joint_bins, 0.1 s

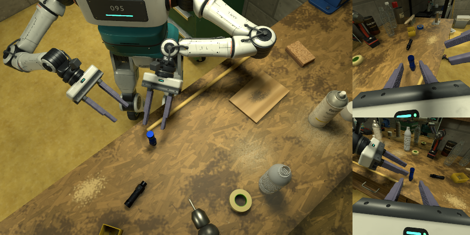R joints 59 35 -52 120 -113 61 9, 475 38 139, 37 76 -53, 90 -44 0, 54. L joints 78 58 -82 142 31 -77 -103, 492 158 100, 80 -16 -57, -19 -98 0, 54. Torso joints 343. Camera 856 328 934, -42 -10 -90, -11 99 -6

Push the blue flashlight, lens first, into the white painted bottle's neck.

128 128 128 128 128 128 128 108 124 125 126 122 122 132 128 108 128
